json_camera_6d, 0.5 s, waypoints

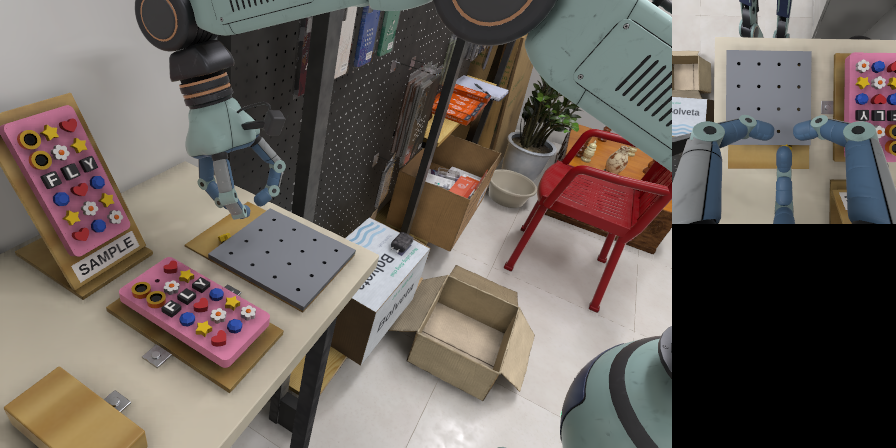R -120 -18 639, 23 89 40, -84 39 -37, 24, tips 0 -21 133, 17 10 133, -17 10 133. Base. Camera 464, 15 -79 -60
{"arm": {"position": [-0.120, -0.018, 0.639], "rotation": [0.485, 0.254, -0.837, -0.844, 0.388, -0.371], "gripper": 0.024, "thumb": [0.000, -0.021, 0.133], "index": [0.017, 0.010, 0.133], "middle": [-0.017, 0.010, 0.133]}, "base": [0.000, 0.000, 0.000]}

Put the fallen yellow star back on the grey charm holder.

{"arm": {"position": [-0.145, -0.019, 0.653], "rotation": [0.880, 0.013, -0.475, -0.433, 0.433, -0.791], "gripper": 0.026, "thumb": [0.000, -0.020, 0.133], "index": [0.018, 0.011, 0.133], "middle": [-0.018, 0.011, 0.133]}, "base": [0.000, 0.000, 0.000]}
